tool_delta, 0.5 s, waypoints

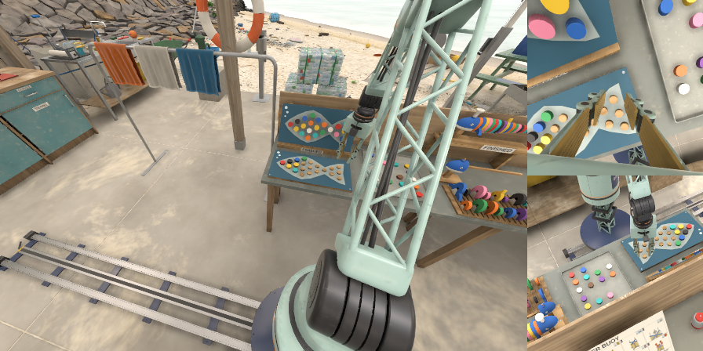R 459 681 781, -2 100 0, 73 1 -69, 46. Base. Camera 772, 0 73 68, 100 0 0

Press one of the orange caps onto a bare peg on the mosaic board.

R582662517498501500500 B500500500
